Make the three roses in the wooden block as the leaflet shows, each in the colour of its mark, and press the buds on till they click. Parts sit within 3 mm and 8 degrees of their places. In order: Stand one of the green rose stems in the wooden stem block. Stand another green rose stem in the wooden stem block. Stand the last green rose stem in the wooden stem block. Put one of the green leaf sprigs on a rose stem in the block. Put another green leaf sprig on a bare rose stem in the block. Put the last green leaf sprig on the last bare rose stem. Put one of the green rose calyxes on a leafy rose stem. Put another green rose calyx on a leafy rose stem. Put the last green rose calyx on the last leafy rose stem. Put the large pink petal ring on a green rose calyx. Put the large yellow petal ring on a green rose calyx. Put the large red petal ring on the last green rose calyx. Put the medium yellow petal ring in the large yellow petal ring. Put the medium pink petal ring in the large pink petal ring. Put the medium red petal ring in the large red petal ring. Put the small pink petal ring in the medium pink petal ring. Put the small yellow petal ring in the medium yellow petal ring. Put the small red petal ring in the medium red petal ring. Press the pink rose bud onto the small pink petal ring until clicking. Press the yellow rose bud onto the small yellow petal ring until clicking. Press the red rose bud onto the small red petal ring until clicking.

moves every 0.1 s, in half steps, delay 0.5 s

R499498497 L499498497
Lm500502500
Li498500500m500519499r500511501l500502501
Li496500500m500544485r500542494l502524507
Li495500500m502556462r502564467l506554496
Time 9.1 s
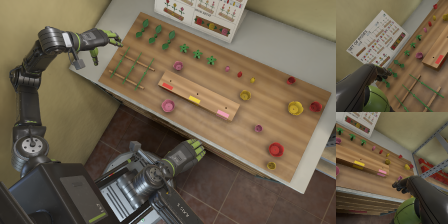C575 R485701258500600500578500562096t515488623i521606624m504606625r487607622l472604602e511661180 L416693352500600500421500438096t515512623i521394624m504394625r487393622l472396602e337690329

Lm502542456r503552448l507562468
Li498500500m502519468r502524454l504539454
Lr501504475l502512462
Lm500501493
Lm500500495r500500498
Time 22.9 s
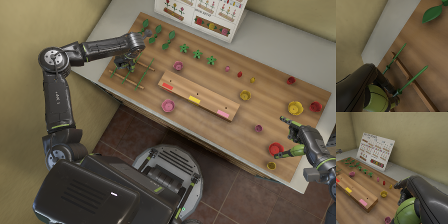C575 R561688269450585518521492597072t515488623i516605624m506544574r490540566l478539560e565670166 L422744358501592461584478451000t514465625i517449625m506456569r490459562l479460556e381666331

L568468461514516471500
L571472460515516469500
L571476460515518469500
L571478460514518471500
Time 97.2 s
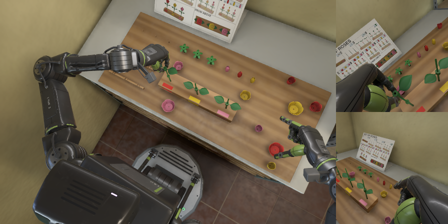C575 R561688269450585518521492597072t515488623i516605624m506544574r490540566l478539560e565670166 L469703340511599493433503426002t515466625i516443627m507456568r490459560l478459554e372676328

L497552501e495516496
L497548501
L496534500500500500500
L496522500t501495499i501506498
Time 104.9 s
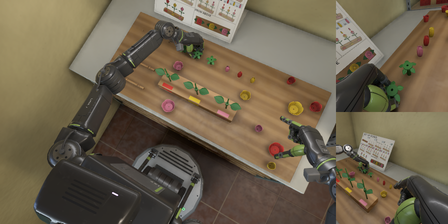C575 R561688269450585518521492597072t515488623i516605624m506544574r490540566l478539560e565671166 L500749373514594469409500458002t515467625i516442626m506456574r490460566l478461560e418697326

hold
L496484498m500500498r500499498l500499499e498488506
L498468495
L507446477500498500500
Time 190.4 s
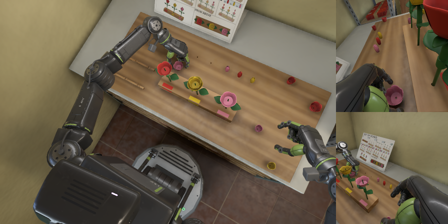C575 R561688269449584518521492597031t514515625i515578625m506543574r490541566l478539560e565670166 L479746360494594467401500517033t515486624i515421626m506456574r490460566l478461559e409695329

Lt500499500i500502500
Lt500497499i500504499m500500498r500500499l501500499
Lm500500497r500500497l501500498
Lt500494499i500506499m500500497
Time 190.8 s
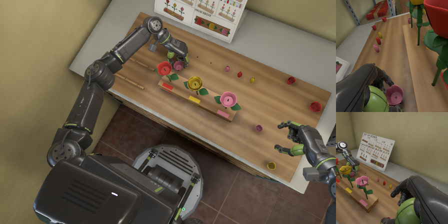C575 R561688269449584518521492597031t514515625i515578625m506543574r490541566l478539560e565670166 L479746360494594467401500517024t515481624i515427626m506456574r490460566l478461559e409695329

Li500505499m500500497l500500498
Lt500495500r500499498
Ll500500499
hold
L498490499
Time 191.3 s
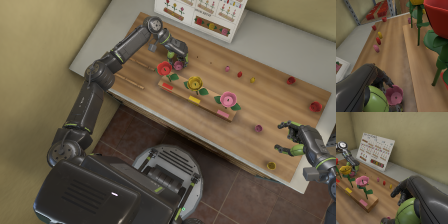C575 R561688269449584518521492597031t514515625i515578625m506543574r490541566l478539560e565670166 L479746360494594467401500517023t515481624i515430626m506456571r490460563l479461557e409695329

L498476499
L499452497500496500500
L502426494500490500500
L506408490501488498500e470462514
L511404485500488500500
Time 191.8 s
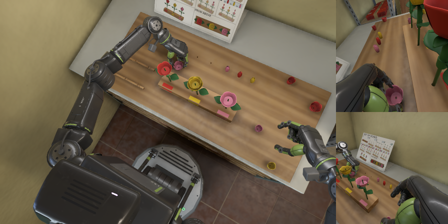C575 R561688269449584518521492597031t514515625i515578625m506543574r490541566l478539560e565670166 L479745360494594467401500517023t515481624i515430625m507456570r490459562l479461556e409694329

L517404479498488499500
L527406472498488499500
L534412466500488500500
L539418458500488500500
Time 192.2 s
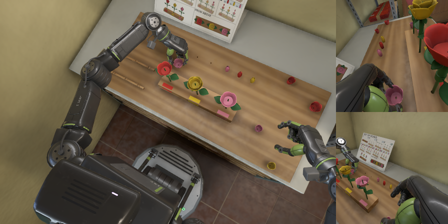C575 R561688269449584518521492597031t514515625i515578625m506543574r490541566l478539560e565670166 L480731359496594467401500511023t515481624i515430625m507456570r490459562l479461556e403689331

L546426452501488498500
L551434445501488498500e519466501
L557444441498488499500e529466499
L561454437498488499500e533470499
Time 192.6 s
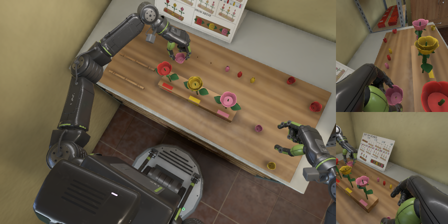C575 R561688269449584518521492597031t514515625i515578625m506543574r490541566l478539560e565670166 L486711353499594466400500502023t515481624i515430625m507456570r490459562l479461556e402681332

L564462436501488498500e536478496
L565472434501488498500e546482493
L566478430501486498500e551480491
L566488430500486500500e553484487
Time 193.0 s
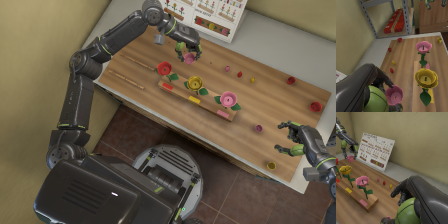C575 R561688269449584518521492597031t514515625i515578625m506543574r490541566l478539560e565670166 L498696341503594466400500493023t515481624i515430625m507456570r490459562l479461556e406674332

L565494432500488500500e552482485
L561506437501488498500
L547516450501492498500
L525522471501496498500
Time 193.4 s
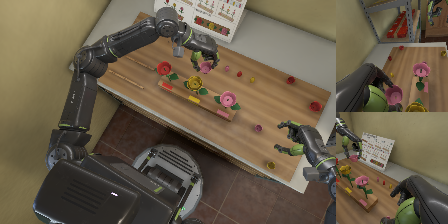C575 R561688269449584518522492597031t514515625i515578625m506543574r490541566l478539560e565671166 L514690327506594466401500483023t515481624i515430625m507456570r490459562l479461556e415669331

L507518488
L499508497498498499500
hold
hold
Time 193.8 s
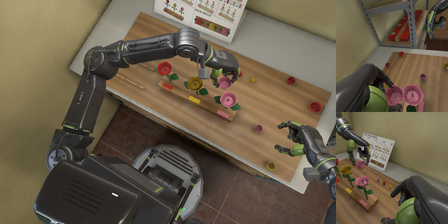C575 R561688269449584518521492597031t514515625i515578625m506543574r490541566l478539560e565670166 L527691313508594467403500475023t515481624i515430625m507456570r490459562l479461556e426667327

hold
hold
hold
hold
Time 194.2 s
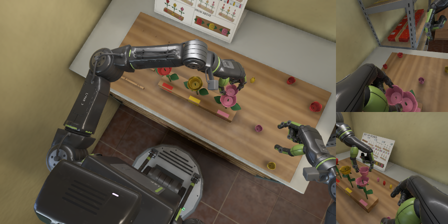C575 R561688269449584518521492597031t514515625i515578625m506543574r490541566l478539560e565670166 L529694312509594467404500473023t515481624i515430625m507456570r490459562l479461556e427668327

hold
hold
L496496500
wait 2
L496498498
hold
L496500494
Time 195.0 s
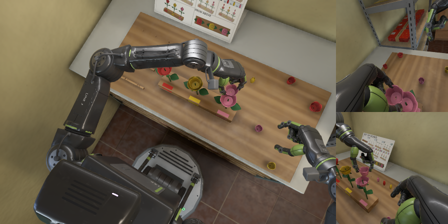C575 R561688269449584518522492597031t514515625i515578625m506543574r490541566l478539560e565670166 L529694312509594466404500474023t515481624i515430625m507456570r490459562l479461556e427668327

L494504489
L491508481
L490508476
L491508479
L495508487502500501500
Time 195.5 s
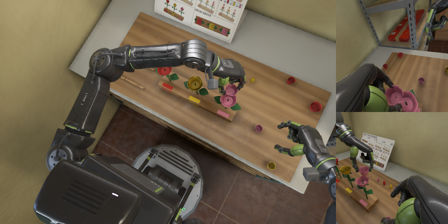C575 R561688269449584518521492597031t514515625i515578625m506543574r490541566l478539560e565670166 L528694311509594467404500473023t515481624i515430625m507456570r490459562l479461556e426668327

L496508494
L496508498
L496510500
L496510498
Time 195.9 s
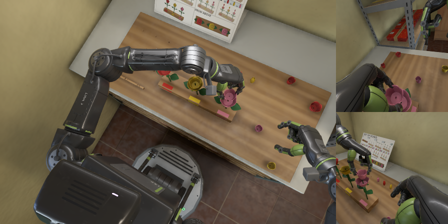C575 R561688269449584518521492597031t514515625i515578625m506543574r490541566l478539560e565670166 L527696307509594467404500473023t515481624i515430625m507456570r490459562l479461556e425669328

L496508498
L498502499
hold
hold
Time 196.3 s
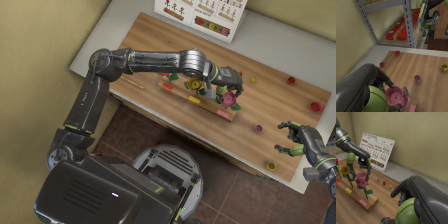C575 R561688269449584518522492597031t514515625i515578625m506543574r490541566l478539560e565670166 L527699307509594467404500473023t515481624i515430625m507456570r490459562l479461556e425670328

hold
hold
L496504498
L498510499
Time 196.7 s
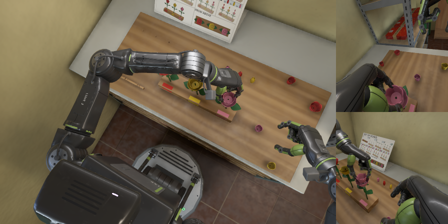C575 R561688269449584518521492597031t514515625i515578625m506543574r490541566l478539560e565670166 L527700307509594467404500473023t515481624i515430625m507456570r490459562l479461556e425671328

L497512501
L497510501t500496500i501503500
Lt500499500i500501500
Lt500501500i500499500
Lt500504500i500497500
Lt500505500i500495500
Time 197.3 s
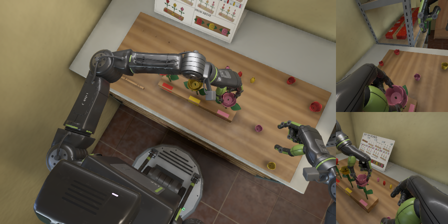C575 R561688269449584518521492597031t514515625i515578625m506543574r490541566l478539560e565670166 L527702307509594467404500473023t515481624i515430625m507456570r490459562l479461556e425672328

Lt500505500i500492500m500500502r500500502l500500501
Lt500501500i500495500m500500503l500500502
Lm500500503
Lm500500502r500500502l500500502
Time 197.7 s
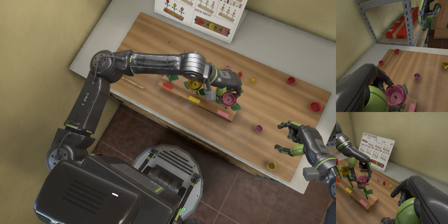C575 R561688269449584518521492597031t514515625i515578625m506543574r490541566l478539560e565670166 L527703307509594467404500473025t515482625i515428626m506456570r490459562l479461556e425673328

Lm500500502
hold
Lr500501501
hold
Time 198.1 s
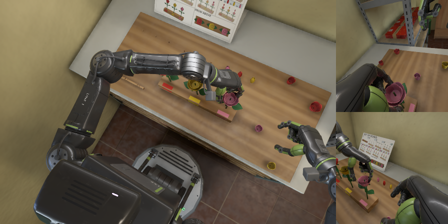C575 R561688269449584518521492597031t514515625i515578625m506543574r490541566l478539560e565670166 L527703307509594467404500473031t515485625i515421626m506456573r490459564l478461558e425673328

R499498502t501497500i500504500 L496496500
R508504508499502497500 L488486502e492490503
R518514514497506497500 L475474507499498497500e480484507
R537530526496512494500 L446470521497492497500e448486515
R554542538493514491500t500499500e513508536 L418472531495488496500
R562548543491516490500e515502543 L402476537495488496500
R566550545492518488500e516502546 L399480538495488496500
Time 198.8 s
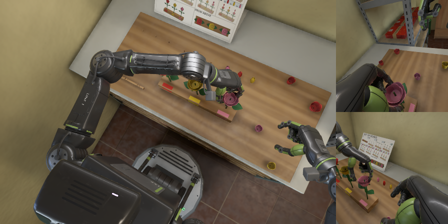C575 R561688270450585518522492597033t515514625i515580625m506543574r490541566l478539560e565670167 L527703307509594467404500473031t515485625i515421626m506456574r490460566l478461559e424672328

R566554545492518488500e515508547 L398486537495488496500
R567554543494518489500e515506552 L398486536495488496500
R567552543494518489500 L398486536495488496500
R566552545492520488500 L398486537495488496500
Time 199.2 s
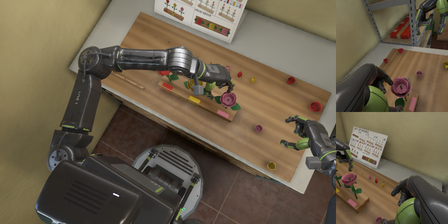C575 R572696276455588518530495595036t515512625i515582625m506543574r490541566l478539560e568671174 L514697312514593466406502467031t515485625i515421626m506456574r490460566l478461559e407669332

R566556545492520488500 L398488537495488496500
R566556545492518488500 L398490537495488496500
R564556544492518488500 L398490537495488496500
R562556543492518488500 L399490538494488498500
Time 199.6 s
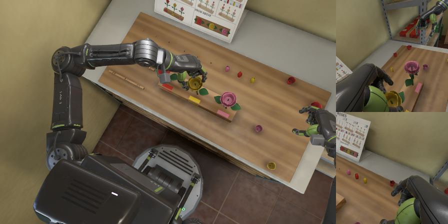C575 R589710287466592518543498590036t515512625i515582625m506543574r490541566l478539560e571673185 L489693322522591465410505457031t515485625i515421626m506456574r490460566l478461559e383671331

R557560539494518489500 L399490538495488496500
R550560532494516489500 L398492537495488496500
R531550519497510492500 L398492537495488496500
R510536506500506496500 L400492536495488496500
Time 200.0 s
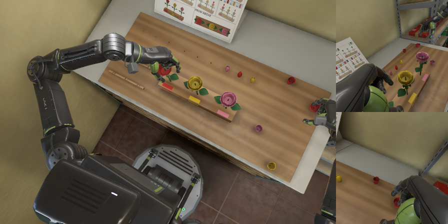C575 R603721296474595516554500584036t515512625i515582625m506543574r490541566l478539560e572676200 L470691329528589464414506449031t515485625i515421626m506456574r490460566l478461559e361673324

R503518499 L401492534497488497500
R499504497501500498500 L406492532496490498500
R498498499 L429494525496492498500
L456496516498494499500
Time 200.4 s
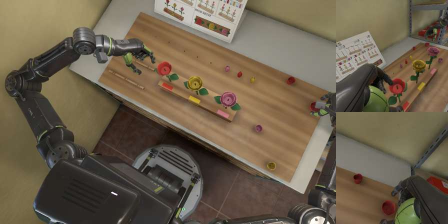C575 R615735304483598513563501578036t515512625i515582625m506543574r490541566l478539560e570681213 L448690338534587464420507440031t515485625i515421626m506456574r490460566l478461559e343673311

R500498500 L479498509
L493498501500500500500
hold
hold
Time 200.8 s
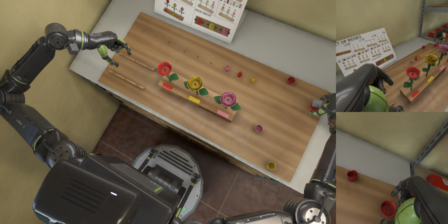C575 R615739304484598513564500577036t515512625i515582625m506543574r490541566l478539560e570682214 L427688346540585465426508434031t515485625i515421626m506456574r490460566l478461559e334671300

hold
L501498498
R502498496 L503498497
hold
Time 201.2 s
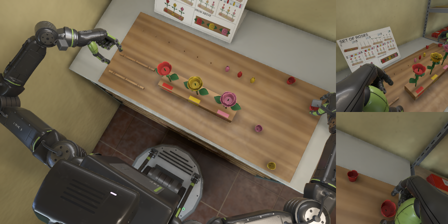C575 R616739305484598513564500577036t515512625i515582625m506543574r490541566l478539560e570682214 L423688348541584466427508432031t515485625i515421626m506456574r490460566l478461559e333671299

L502498496
hold
hold
R504506500e498500510
R511518500e497504518
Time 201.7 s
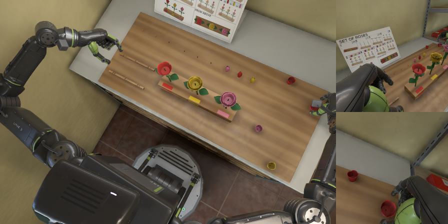C575 R616739304484598513564500577036t515512625i515582625m506543574r490541566l478539560e570682214 L424688348541585466427508432031t515485625i515421626m506456574r490460566l478461559e333671299

R510524502
R508528501
R504524500
R503520497
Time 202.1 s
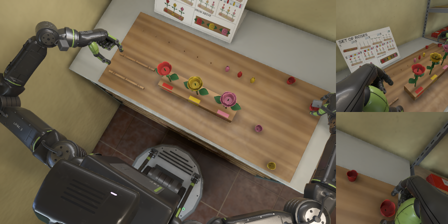C575 R616739304484598513564500577036t515512625i515582625m506543574r490541566l478539560e570682214 L424688348541585466427508432031t515485625i515421626m506456574r490460566l478461559e333671299

R501510498
hold
hold
Rt500505500i500495500
